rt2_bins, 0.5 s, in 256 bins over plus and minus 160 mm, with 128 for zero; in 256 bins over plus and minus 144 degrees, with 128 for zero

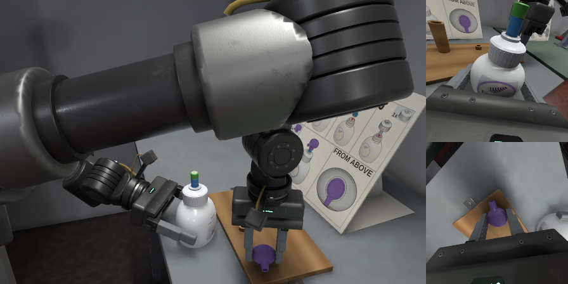R 486 -274 38, -1 0 -100, -78 62 1, 40. L 439 -135 37, 62 -74 -26, -77 -64 0, 95. Base. Camera 145 -658 500, 48 76 -44, 85 -53 -1

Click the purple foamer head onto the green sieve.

0 128 128 166 128 128 121 254 128 128 128 128 128 128 65 128 128 128
